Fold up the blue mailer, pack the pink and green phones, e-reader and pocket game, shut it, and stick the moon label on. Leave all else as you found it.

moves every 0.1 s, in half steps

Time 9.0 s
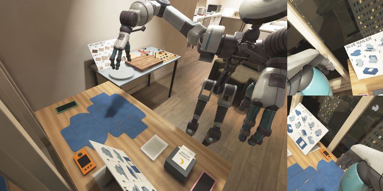C538 R476590442499600499455499411119t521486652i530630654m506630655e541528566 L588580319500600499546501589119t522514652i530370654m506370654e699580316

R501466498e489468505 L500468500e494482515
R501476498e488470504 L498480499501500498500e497488518
R500490500501500498500e492480502 L498494499e493506514
R498500499 L498504499e493518507
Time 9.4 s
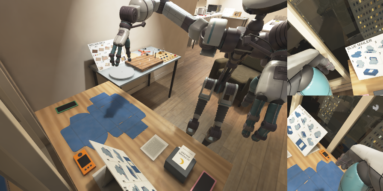C538 R476586442500600500454500411119t521486652i530630654m506630655e538522567 L588576319501600500546500589119t522514652i530370654m506370654e698577319

L500510500
hold
hold
hold
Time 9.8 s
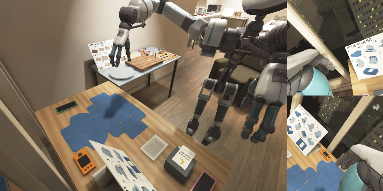C538 R476586442500600500455500411119t521486652i530630654m506630655e538522566 L588577319501600500546500589119t522514652i530370654m506370654e697580319

hold
B499498499
B497494497
B495491496
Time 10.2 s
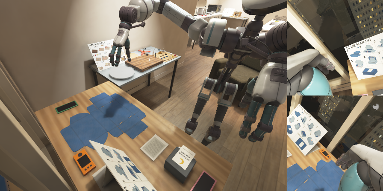C538 R475586444500600500454500411119t521486652i530630654m506630655e538522568 L586577320501600500546500589119t522514652i530370654m506370654e696580320

L497496505500500500500 B494488495
B493485493
B491481491
B489478490
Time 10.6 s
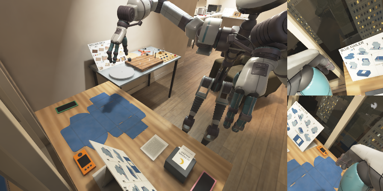C538 R470586454500600500452500412119t521486652i530630654m506630655e536522576 L578577328500600500548500588119t522514652i530370654m506370654e689580325

B488476490
B487474489
B485471487
B484469485
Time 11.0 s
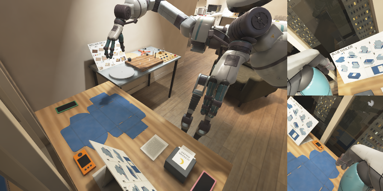C538 R462586472500600500449500414119t521486652i530630654m506630655e532522590 L566577342500600500551500586119t522514652i530370654m506370654e677579335

B483467485
B482465484
B481463484
B481462483
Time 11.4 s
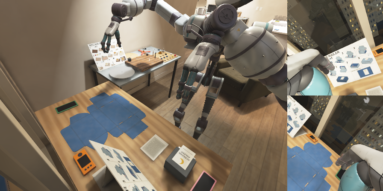C538 R452586496500600499445500416119t521486652i530630654m506630655e528522610 L549577361501600500555500583119t522514652i530370654m506370654e660579348

B480461483
B480461482
B480460482
B479460482
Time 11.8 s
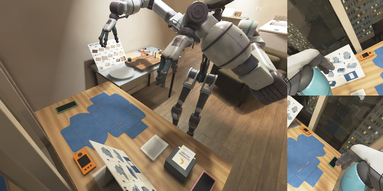C538 R442586523500600499441499419119t521486652i530630654m506630655e524522633 L533577383501600500559500580119t522514652i530370654m506370654e643579364

B479460482
B480461482
B480461482
B480462482
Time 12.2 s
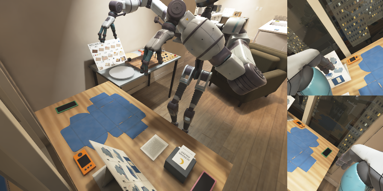C538 R434586550500600499437499423119t521486652i530630654m506630655e522522656 L517577406501600500564500577119t522514652i530370654m506370654e626579381

B481463483
B482464484
B483466485
B484468486
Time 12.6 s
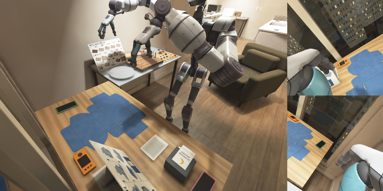C538 R428586575500600499433499426119t521486652i530630654m506630655e521522677 L504577427501600500567500574119t522514652i530370654m506370654e612579397

R501500498 B485470486
B486472487
B487475489
B488478490
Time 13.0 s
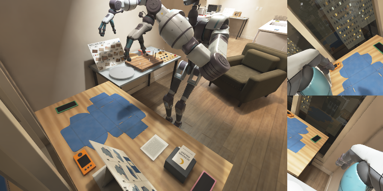C538 R425586594500600499430499428119t521486652i530630654m506630655e521522693 L495577443501600500570500572119t522514652i530370654m506370654e601579410

B490480491
B492483492
B494486494
B495490495
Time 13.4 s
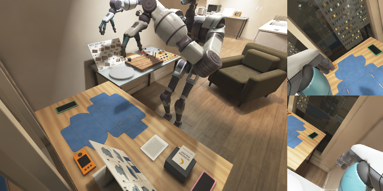C538 R423586605500600499429499430119t521486652i530630654m506630655e521522703 L490577453501600500571500570119t522514652i530370654m506370654e595579418

B496493497
hold
hold
hold
